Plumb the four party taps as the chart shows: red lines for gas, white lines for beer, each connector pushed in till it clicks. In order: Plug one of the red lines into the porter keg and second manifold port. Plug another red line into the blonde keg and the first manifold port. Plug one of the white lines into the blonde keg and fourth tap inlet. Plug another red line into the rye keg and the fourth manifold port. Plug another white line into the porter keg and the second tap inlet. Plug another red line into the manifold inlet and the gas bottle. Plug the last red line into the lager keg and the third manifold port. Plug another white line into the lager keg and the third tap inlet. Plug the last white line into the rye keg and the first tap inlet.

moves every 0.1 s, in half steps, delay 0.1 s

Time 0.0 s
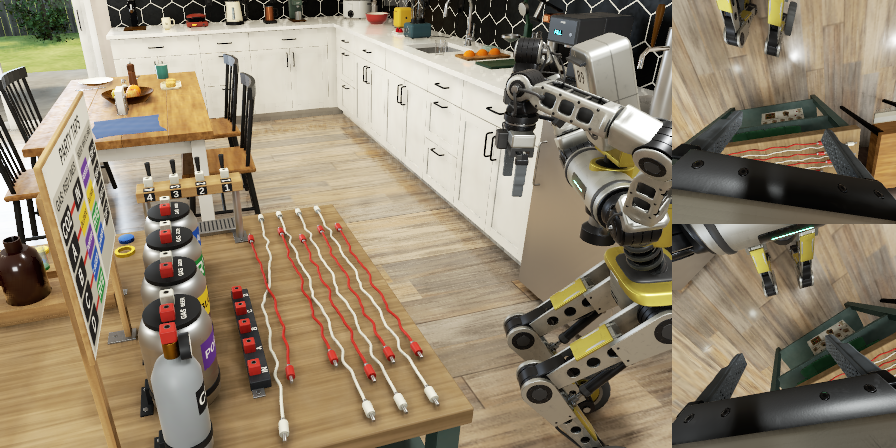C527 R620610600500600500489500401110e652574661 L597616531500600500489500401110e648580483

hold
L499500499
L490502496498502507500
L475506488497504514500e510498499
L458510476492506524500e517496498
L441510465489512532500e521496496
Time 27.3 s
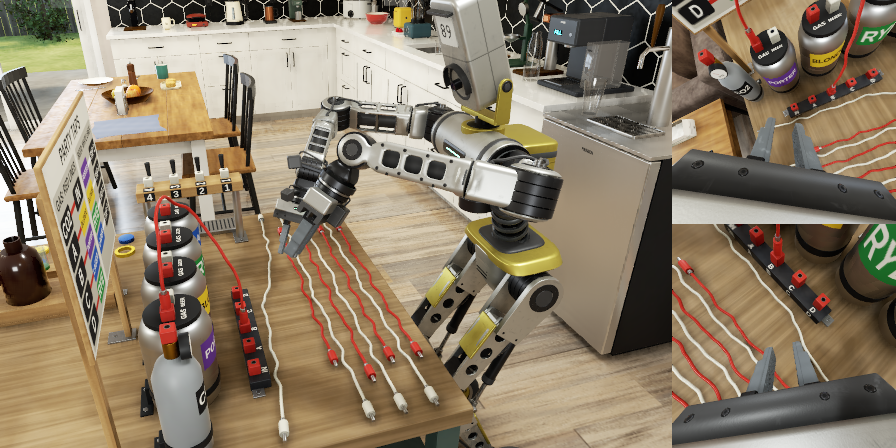C527 R468666545474587459404482523025e499602635 L481620465447583485529535589025e577585449

R507502577531488495500 L542558504487522471500
R508500575531488495500 L538566502487522471500
R508500575531488495500 L534568501487522471500
R507500577530488496500 L534568501487522469500
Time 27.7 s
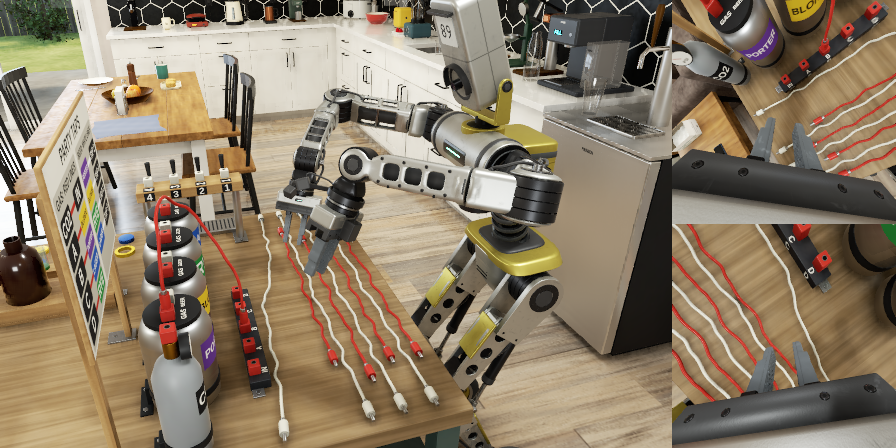C527 R470666561480595477402482509025e501598641 L490633466463591484551535579025e577586448

R507500577528488495500 L534566501485522470500
R507498577530488494500 L535566499487522471500
R509500577531488495500 L535568499487522471500
R507498577531488495500e510480513 L535566499487522471500e480508505
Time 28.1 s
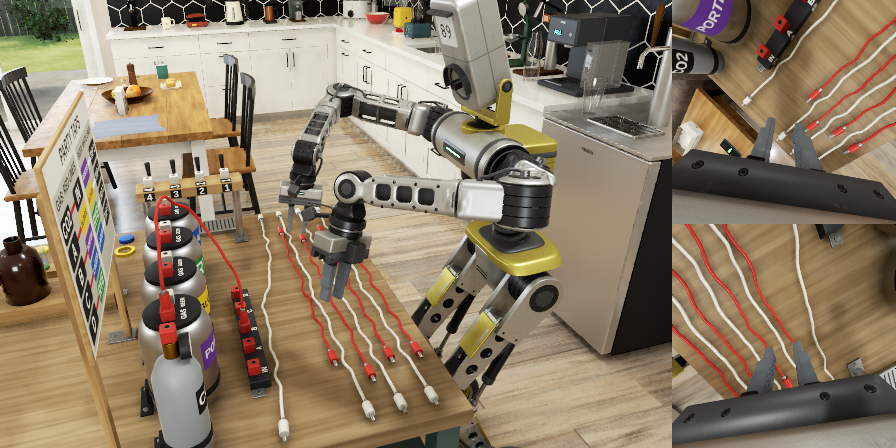C527 R472666578485599497401485496025e502595646 L497648466480596479570529565025e574589448

R505500575531490495500 L535566499487522471500e481504507
R505502572530488496500 L535564499487522471500
R507514568530488496500 L537564498487522471500
R504524562531488495500 L537562498487522471500
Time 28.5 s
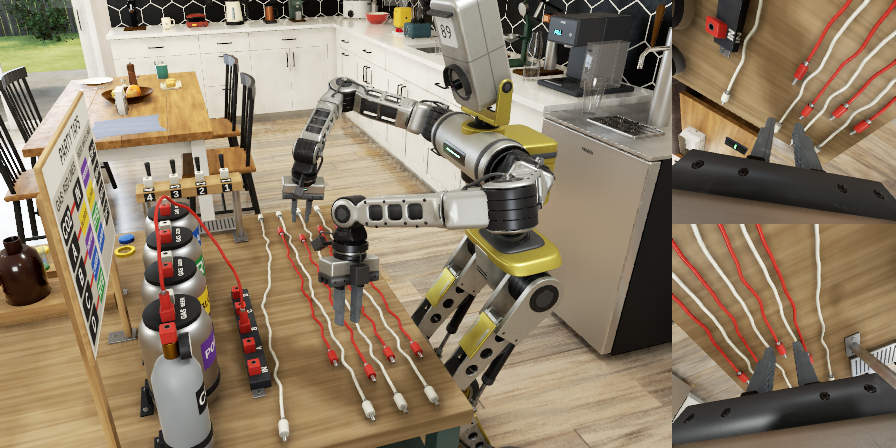C527 R473666594487598518402490484025e504592649 L505662466497596471585518549025e570591450

R503536552530488494500 L538560497488522473500
R503544544526490495500 L535556497489520474500
R503544533521492496500 L528548498491516479500e482530504
R502540523517494498500 L521540499493512484500
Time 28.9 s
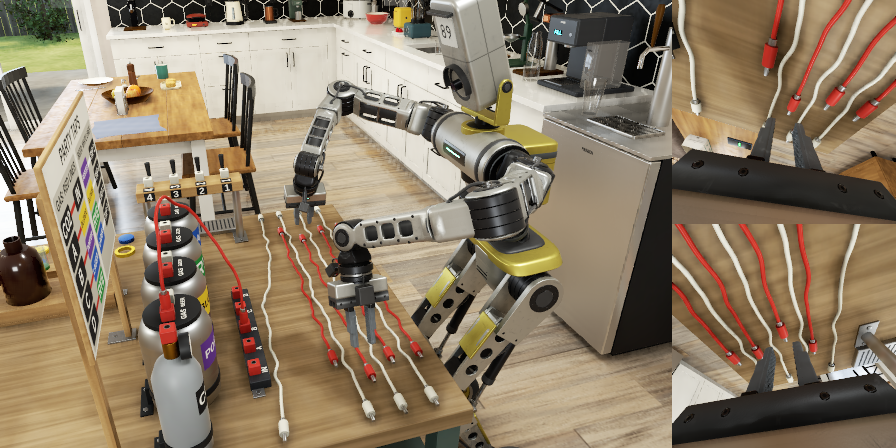C527 R474675605489593536403498475025e503594647 L513674465510592462594504534025e565594452

R501528513510496499500 L513530499496506493500
R500518506 L506518500497502497500
R500510500 L503510500
R500506500
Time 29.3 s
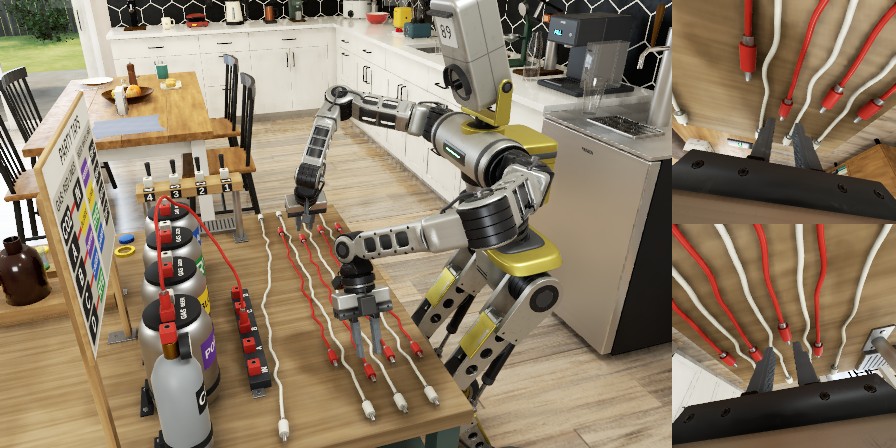C527 R474680607488590541404500473025e502597645 L515680465513590458595500530025e562599452

hold
hold
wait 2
R499506501501500501500 L499508499
R496514501 L497516497503502500500
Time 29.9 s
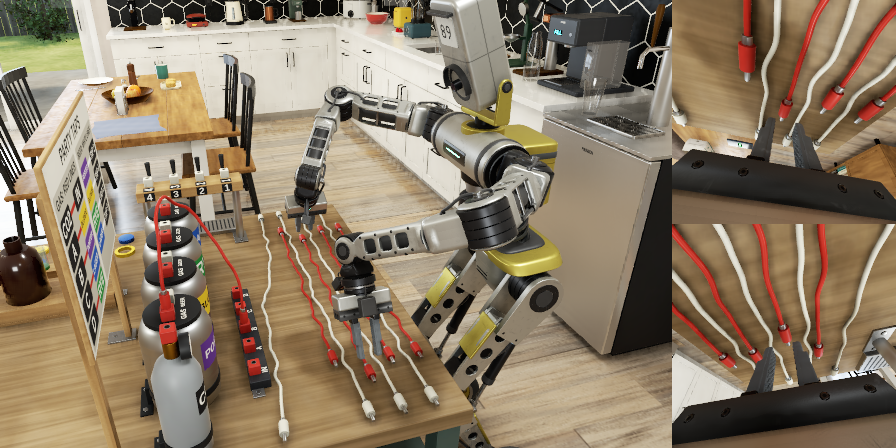C527 R474680607488590541404500473025e502597645 L515680465513590458595500530025e562599452

R496524501501498501500 L496524498
R494530503 L499530499501502501500
R496532501500498500500 L499532499501502501500
R497528500 L499530499
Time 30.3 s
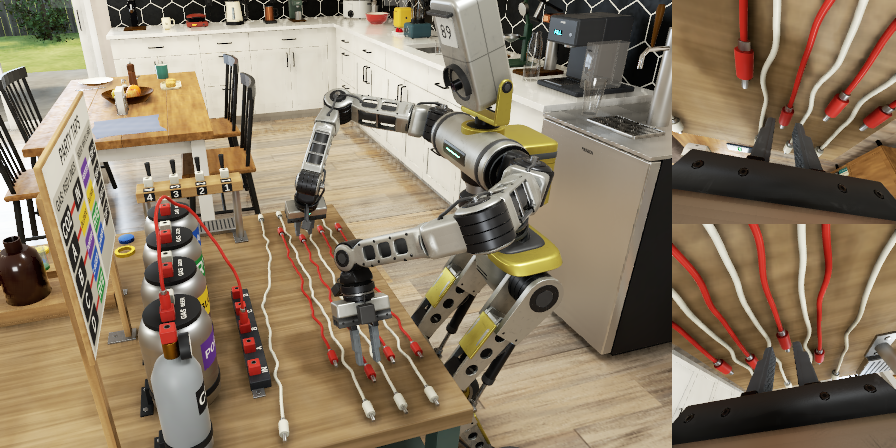C527 R473685608487590542404499472025e501600644 L515685464513591459596500529025e561601452

R499520499 L499522499
R500514500 L500514500
R499508501 L500506500
L500504500
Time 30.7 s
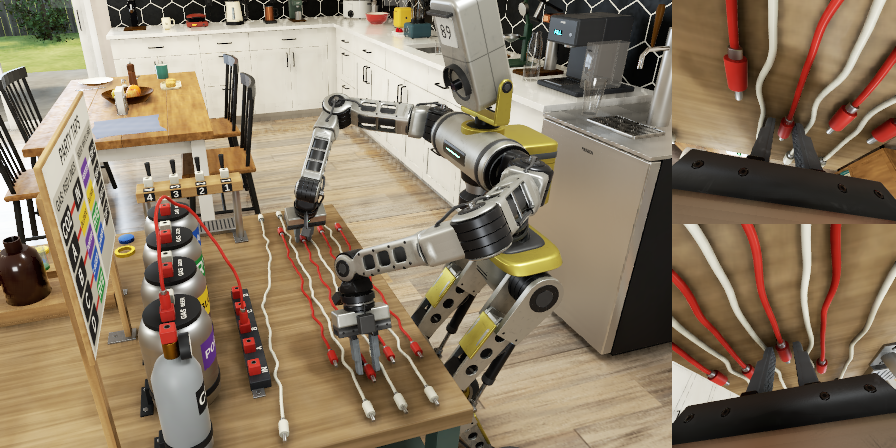C527 R473689608487590542404500472026e500602642 L515690464512591460596500529025e560604453

hold
R500508500500500500474 L499500501500500500475
hold
hold
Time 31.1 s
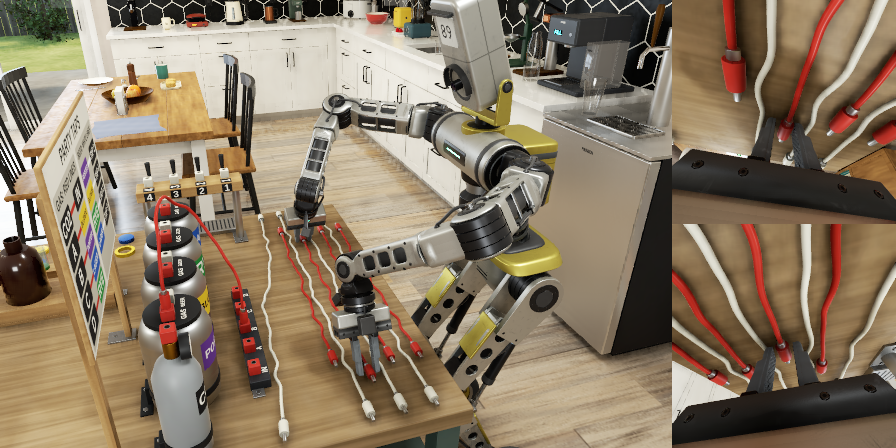C527 R473690608488590542404500472017e500603642 L515690464512591460596500529017e560604453

L500500500
hold
hold
R500494500 L499490501
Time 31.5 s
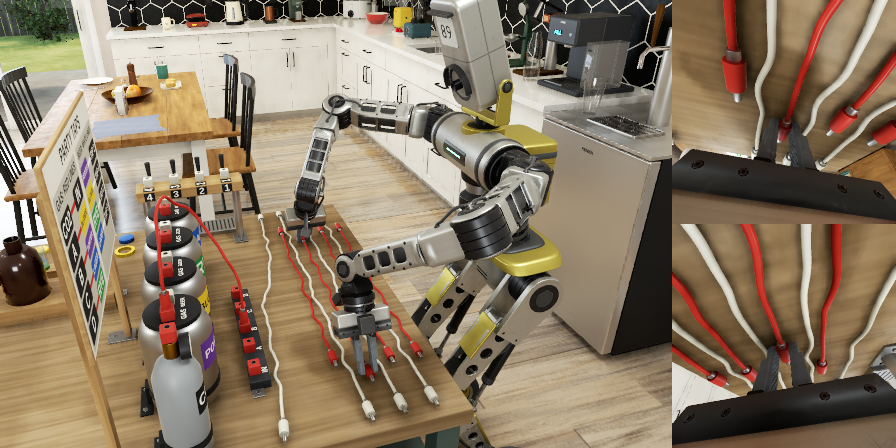C527 R473690607487590542404500472016e500603642 L515690464512591460596500529016e560604453

R501482499 L498478504501500501500
R502466493497502503500e505472509 L496464507503498503500
R502454487493506504500 L496456510503496506500
R500450483487510507500 L491450514507490513500
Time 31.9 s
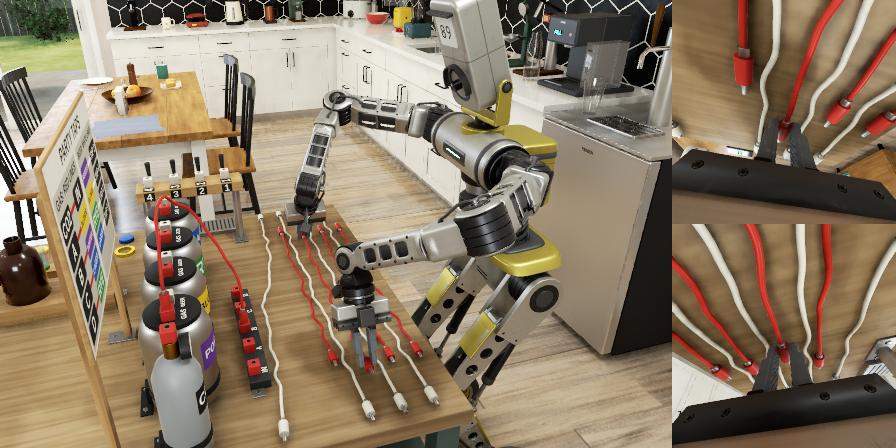C527 R473685607486590541404498472016e501600643 L514685465511591461596501530016e562602452

R499452482481516509500 L490450515511486517500
R498454480476520512500 L485450517512482522500
R498456477473520515500 L484452518515480524500
R498458477473522515500 L481454518516478526500
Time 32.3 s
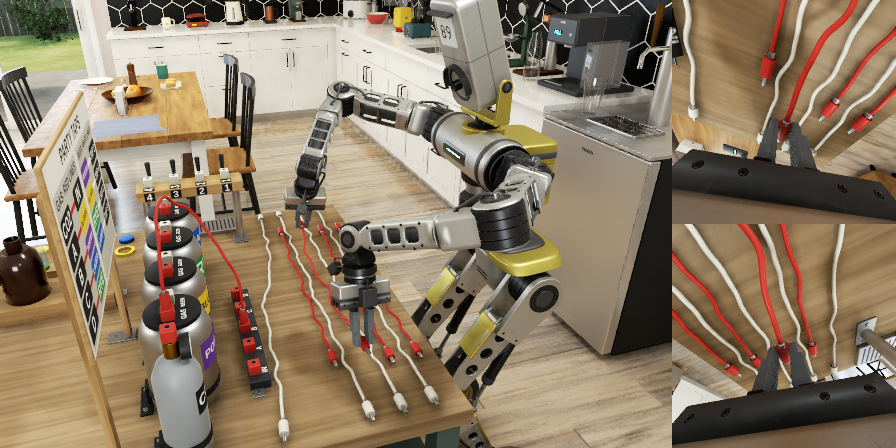C527 R473675603484594529402487486016e503595648 L511674469502595469591512541016e567598449

R495458477473522515500 L483454517515478527500
R495458477473522515500 L483454517515478527500e530488491
R496458479473522515500 L483454517515478527500
R496456479471522516500 L481454518516478526500
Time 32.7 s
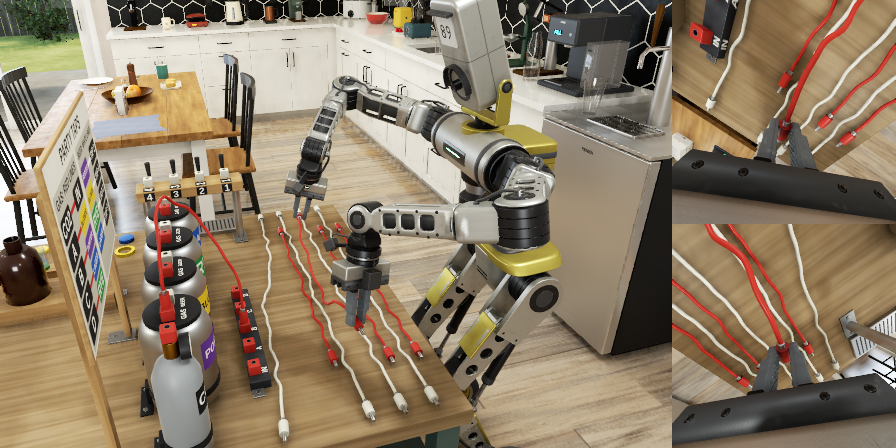C527 R472665598476596513403475506016e507592655 L508664472487597479579523557016e574596447

R495456477471522516500 L483454517516480526500
R495456477473522515500 L481452515515480527500
R493456479473522515500 L481452515515478527500
R495456480473522515500 L481450515515478527500
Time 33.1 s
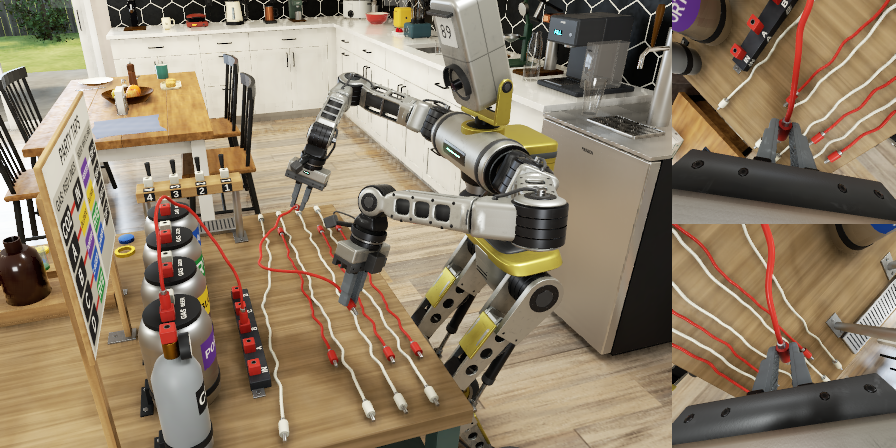C527 R471656593465594498410467527016e510591661 L504654476470595487564530571016e580596445

R495454480471522516500e516490520 L480450516515480527500
R493454481471522516500 L480452516515480527500
R491454481473522515500 L477454516515478527500
R488454484473522515500 L473456518515478527500
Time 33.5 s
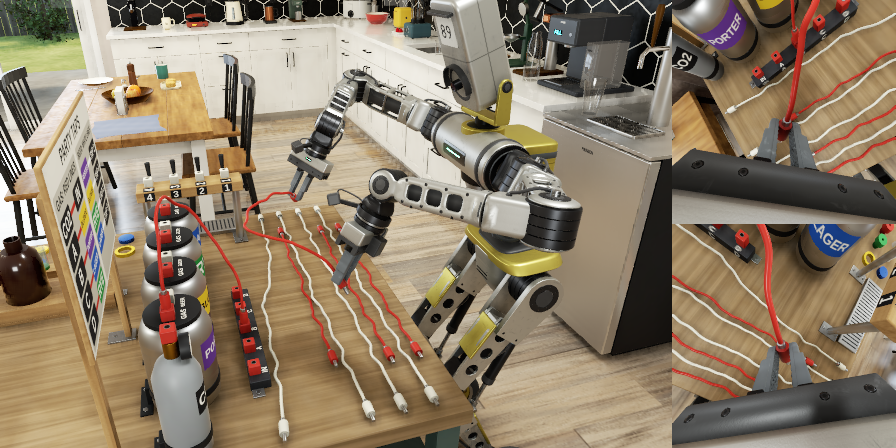C527 R469646589453587486420465549016e514589665 L500643479453588491545532583016e585595444

R485454487473522515500 L470456518515478527500
R482454492473522515500 L471458519515480527500e497490503
R479454495473522518500 L470458520515480527500
R478452494473522518500 L468458519515478527500
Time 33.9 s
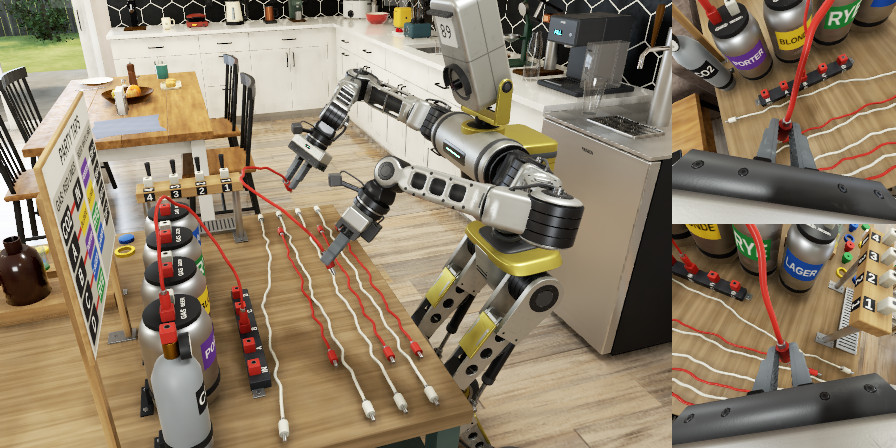C527 R466636587441578478434469568016e516589668 L493634483438578492524529593016e585594444

R478454494473522515500 L470456518515478527500
R479454495473522515500 L470456518515480527500
R479452495471522516500 L470456518516480529500
R477452497471522516500e503492497 L470458518516478529500
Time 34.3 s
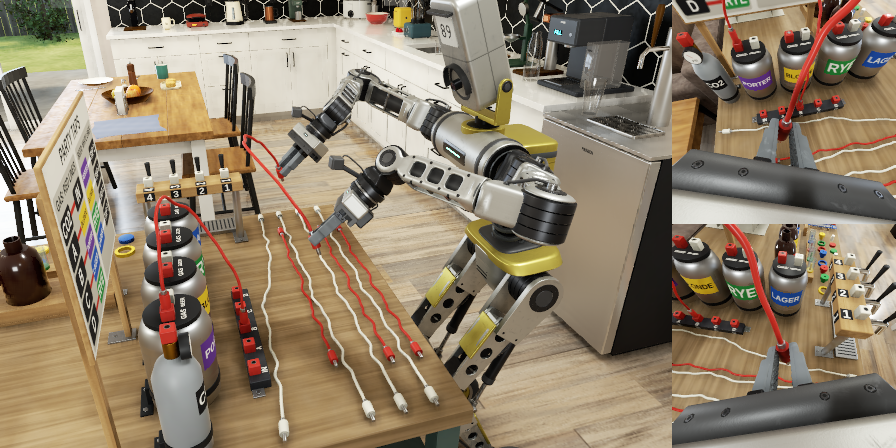C527 R461626585428565474450477583016e517590670 L487624487425565489504521598016e582593445

R479452498473522515500e502490496 L471456516515478527500
R480452497474522516500e496496493 L473456518514478526500
R482456498476520515500 L474458516515480524500
R484464498478518512500 L478466512512484522500e476488512
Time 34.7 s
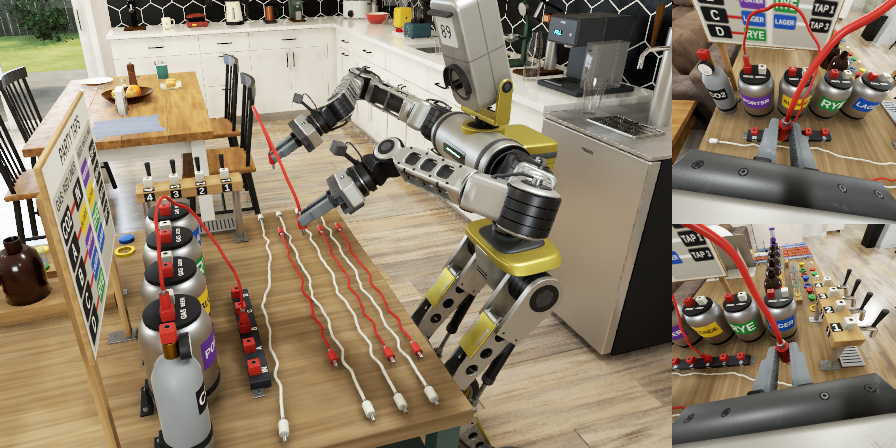C527 R457615585417550475466491594016e517588669 L481615491416551483485509598016e576591447

R487470498483514511500 L483474508510486516500
R492480500490508507500 L489482505505492511500
R494492500494504503500 L494492503503496506500
hold
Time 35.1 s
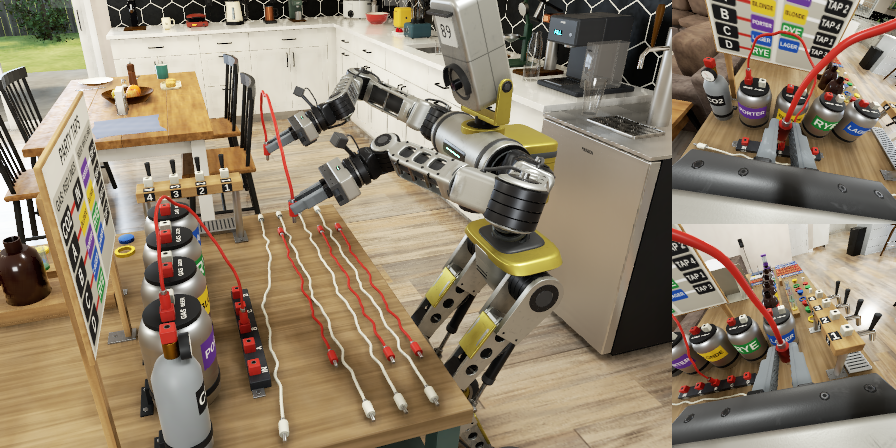C527 R454610585412542477475499597016e516588668 L477610493412543478476500597016e572590449

hold
L500500500500500500500
hold
R500498500
B499500501
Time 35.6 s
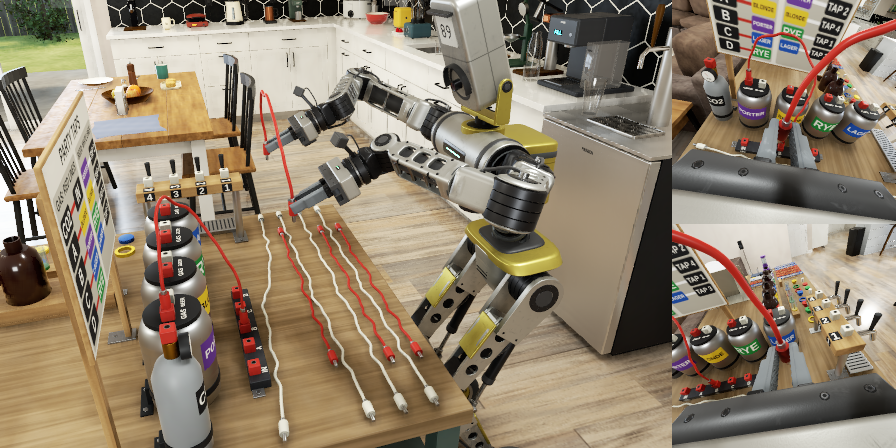C527 R454610584412542478475500597016e516588668 L477610493412542478476500597016e572590449

B499500508
B500500522
R501500499 L501500499 B500500539
R500502497 L502500496 B500500553
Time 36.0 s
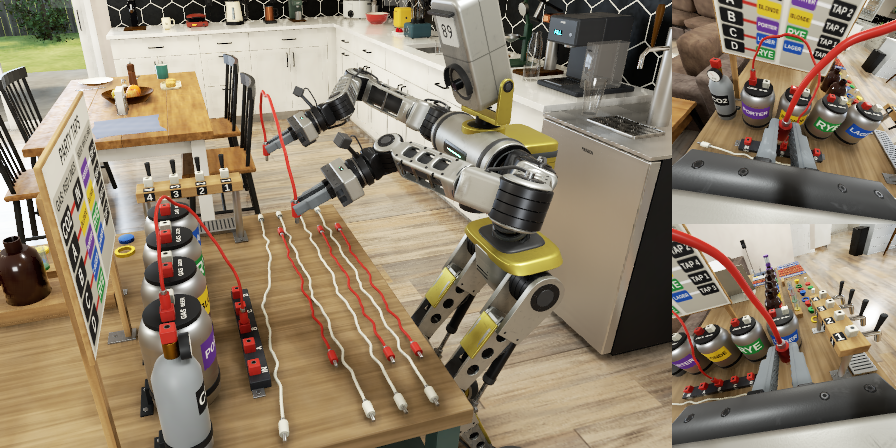C527 R454610581413542475472500596016e513588665 L480610490413542475473500596016e575590449

R502500496 B500500563
B500500569
B500500570
L501500499500498500500 B500500567
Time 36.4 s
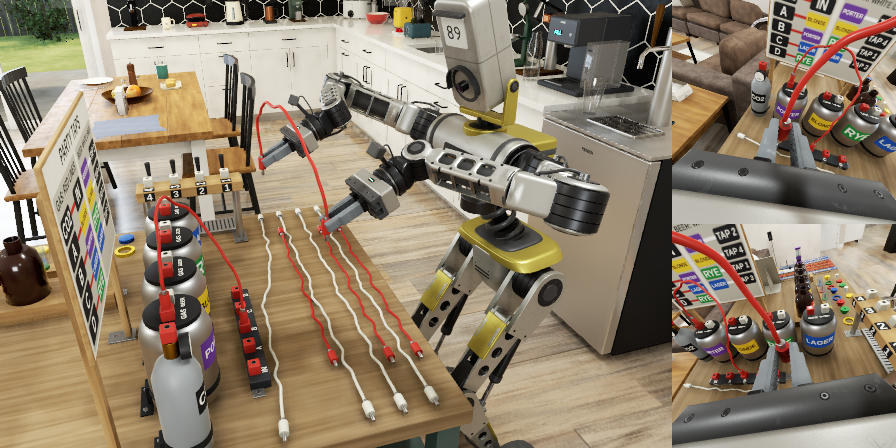C527 R455610554419542460456500590016e498588648 L497610469419542460456500590016e598590446

B500500561
L499500501 B500500551
B500500537
R500500503 B500500520
